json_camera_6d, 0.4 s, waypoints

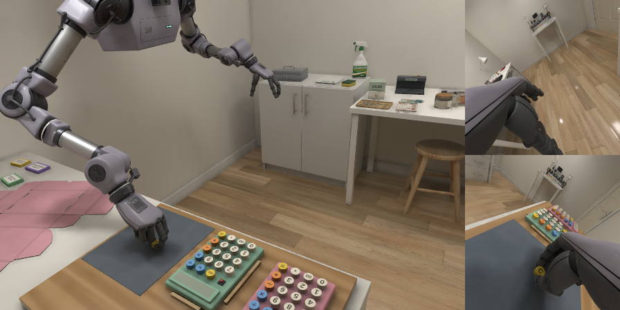R -201 222 855, 8 91 42, 87 14 -47, 14, tips 15 32 124, 22 62 125, 5 61 125, -11 40 63, -27 38 57. L 141 -271 1476, 8 90 42, -91 -10 39, 96, tips 15 12 123, 26 -105 124, 5 -106 125, -16 -106 122, -40 -102 103. Base. Camera 588, -8 -90 -42
{"right": {"position": [-0.201, 0.222, 0.855], "rotation": [0.483, -0.401, 0.778, 0.872, 0.139, -0.470], "gripper": 0.014, "thumb": [0.015, 0.032, 0.124], "index": [0.022, 0.062, 0.125], "middle": [0.005, 0.061, 0.125], "ring": [-0.011, 0.040, 0.063], "little": [-0.027, 0.038, 0.057]}, "left": {"position": [0.141, -0.271, 1.476], "rotation": [-0.396, 0.414, -0.819, -0.915, -0.103, 0.390], "gripper": 0.096, "thumb": [0.015, 0.012, 0.123], "index": [0.026, -0.105, 0.124], "middle": [0.005, -0.106, 0.125], "ring": [-0.016, -0.106, 0.122], "little": [-0.040, -0.102, 0.103]}, "base": [0.000, 0.000, 0.000]}

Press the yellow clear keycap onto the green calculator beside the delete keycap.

{"right": {"position": [-0.172, 0.209, 0.822], "rotation": [0.691, -0.351, 0.632, 0.718, 0.238, -0.654], "gripper": 0.000, "thumb": [0.016, 0.042, 0.121], "index": [0.021, 0.055, 0.123], "middle": [0.005, 0.057, 0.123], "ring": [-0.011, 0.041, 0.058], "little": [-0.027, 0.038, 0.054]}, "left": {"position": [0.141, -0.271, 1.476], "rotation": [-0.396, 0.414, -0.820, -0.915, -0.102, 0.390], "gripper": 0.096, "thumb": [0.015, 0.012, 0.123], "index": [0.026, -0.105, 0.124], "middle": [0.005, -0.106, 0.125], "ring": [-0.016, -0.106, 0.122], "little": [-0.040, -0.102, 0.103]}, "base": [0.000, 0.000, 0.000]}
